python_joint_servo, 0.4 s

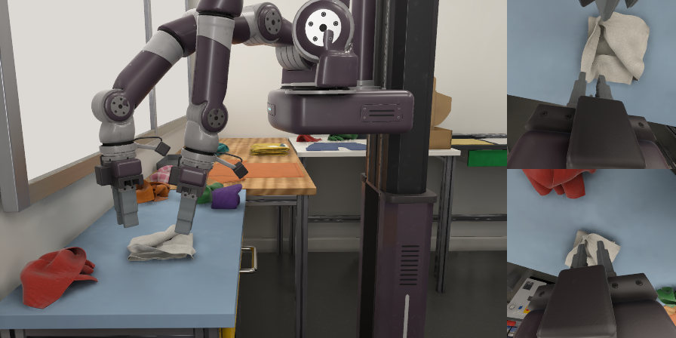R joints -43 72 14 47 3 49 2, 440 176 877, -6 1 -100, 62 -79 -4, 22. L joints -6 -3 97 79 -139 8 146, 327 181 864, 23 6 -97, 3 -100 -6, 22. Torso joints 808. Base. Camera 183 993 1136, 0 -98 -19, -100 0 -1
right.servo_j([-0.745, 1.250, 0.242, 0.826, 0.059, 0.862, 0.039])
right.gripper.move(0.022)
left.servo_j([-0.107, -0.060, 1.691, 1.384, -2.422, 0.133, 2.549])
left.gripper.move(0.022)
torso.move(0.808)
base.move(0.000, 0.000, 0.000)

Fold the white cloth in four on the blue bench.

right.servo_j([-0.742, 1.219, 0.250, 0.850, 0.048, 0.864, 0.049])
left.servo_j([-0.099, -0.078, 1.664, 1.430, -2.426, 0.125, 2.525])
